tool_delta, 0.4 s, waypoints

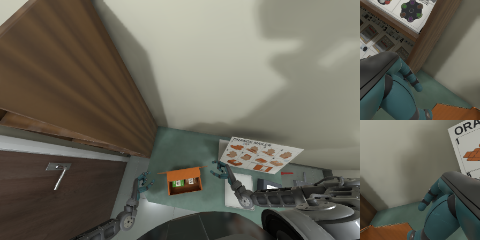R 207 804 -4, -84 49 25, 28 -1 96, 24, tips 15 20 124, 15 74 125, 7 44 74, -10 40 66. L -177 804 -60, 73 50 48, 55 -1 -83, 21, tips 15 -22 124, 16 -72 125, 6 -44 75, -10 -40 66. Base. Head -12 69. Camera 1810, 0 93 36, 100 0 0

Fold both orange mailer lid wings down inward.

R496490530499500501494t500502501i501498501m500500501r500500501 L501509542499500500500t500500500i500501500m500500500r500500499 B500500500
